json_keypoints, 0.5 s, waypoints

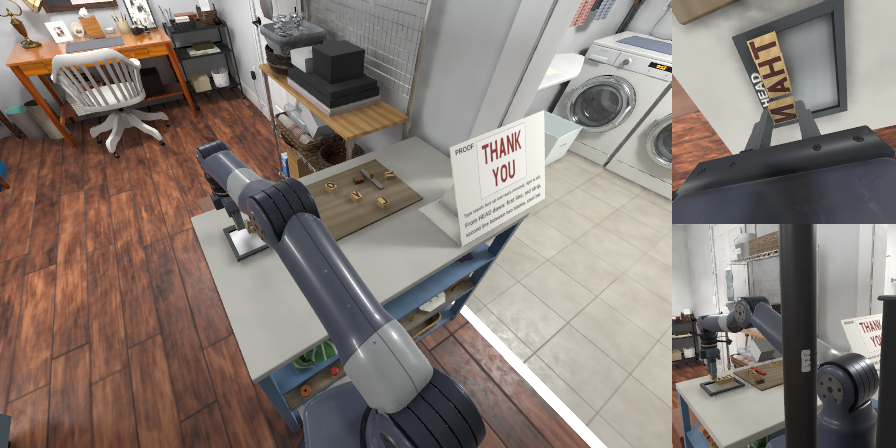R 660 302 64, 1 0 -100, -94 -34 -1, 35. Base. Head -12 47. Camera 20 138 687, 67 -14 -73, -21 -98 0
{"arm": {"points": [659.7, 301.8, 184.1, 686.2, 311.1, 64.3, 634.7, 292.4, 63.9]}, "base": [0.0, 0.0, 0.000], "head": [-0.208, 0.821]}

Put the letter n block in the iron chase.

{"arm": {"points": [659.1, 301.3, 176.8, 669.2, 304.7, 56.8, 650.4, 297.9, 56.7]}, "head": [-0.206, 0.821]}
